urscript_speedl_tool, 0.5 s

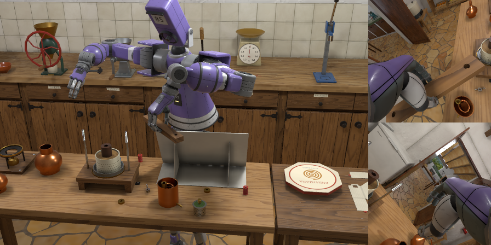R -544 768 1907, -34 85 -40, 9 -40 -91, 58, tips 15 10 124, 23 83 125, 6 83 125, -10 41 66. L -105 748 1525, 13 99 8, 83 -16 53, 30, tips 15 -24 124, 21 -69 125, 4 -69 125, -12 -69 122. Base. Camera 1959, -1 43 90, 100 2 0

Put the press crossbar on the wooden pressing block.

speedl(in_tool([0.000, 0.000, 0.000, 0.00, 0.00, 0.00]), a=5) # right
rq_move(100) # right
set_thumb([0.000, 0.000, 0.000]) # right
set_index([0.000, 0.000, 0.000]) # right
set_middle([0.000, 0.000, 0.000]) # right
set_ring([0.000, 0.000, 0.000]) # right
speedl(in_tool([0.075, -0.033, 0.009, 0.02, 0.03, -0.20]), a=5) # left
rq_move(213) # left
set_thumb([0.000, 0.000, 0.000]) # left
set_index([0.000, 0.000, 0.000]) # left
set_middle([0.000, 0.000, 0.000]) # left
set_ring([0.000, 0.000, 0.000]) # left
set_base([0.000, 0.000, 0.000])
